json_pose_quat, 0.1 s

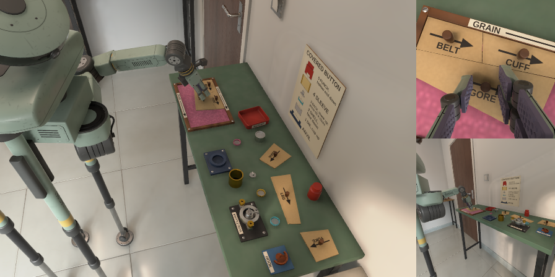R 552 391 887, 37 23 -90, 53 -85 0, 32. Base. Camera 591 -670 1740, -1 68 -73, 100 2 1
{"arm": {"position": [0.552, 0.391, 0.887], "rotation": [0.062, -0.936, -0.271, -0.216], "gripper": 0.032}, "base": [0.000, 0.000, 0.000]}

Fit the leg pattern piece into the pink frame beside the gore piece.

{"arm": {"position": [0.553, 0.391, 0.893]}}
